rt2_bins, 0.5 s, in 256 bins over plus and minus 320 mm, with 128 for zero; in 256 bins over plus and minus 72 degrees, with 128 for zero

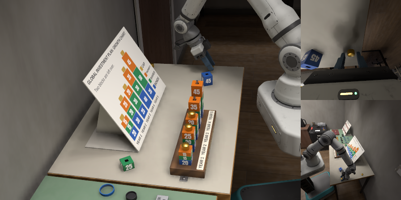R 284 -370 20, -48 16 -86, -31 -95 0, 36. Base. Camera 594 1162 861, -2 -84 -54, -99 8 -8

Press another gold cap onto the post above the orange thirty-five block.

0 128 128 127 128 128 128 255 128 128 128
